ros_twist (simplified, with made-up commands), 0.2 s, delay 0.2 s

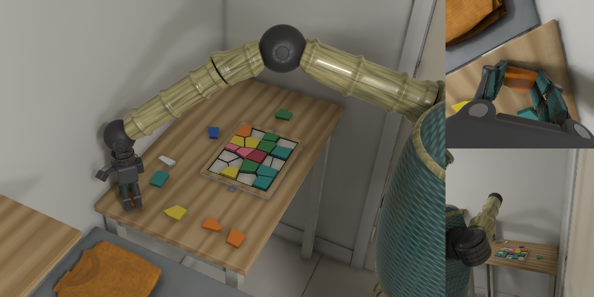R 862 211 22, 0 0 -100, 80 -60 0, 58. Base. Camera 28 978 1173, 41 -63 -66, -84 -55 -1

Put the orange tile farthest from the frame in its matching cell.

twist: {linear: {x: -0.046, y: -0.083, z: 0.069}, angular: {x: 0.00, y: 0.00, z: -0.29}}
gripper: {position: 0.056}
cmd_vel: {linear: {x: 0.000, y: 0.000}, angular: {z: 0.00}}
